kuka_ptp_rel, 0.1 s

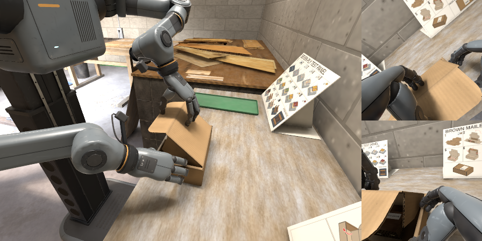R joints -11 49 -34 124 24 -31 69, 444 -119 82, 2 68 -73, 99 -9 -5, 68, tips 17 4 123, 27 89 125, 6 89 124, -16 89 121. L joints 73 49 -91 130 46 -78 102, 429 4 166, -23 1 -97, -97 3 23, 74, tips 17 -2 123, 28 -91 125, 6 -92 124, -17 -92 121. Torso joints 735. Base. Camera 572 -460 454, -22 82 -53, 96 26 0

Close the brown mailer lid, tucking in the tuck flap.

R: GRIP(67.0)
L: PTP_REL {A1 -1.00, A2 -0.39, A3 -1.92, A4 0.54, A5 -5.77, A6 -0.79, A7 2.35}
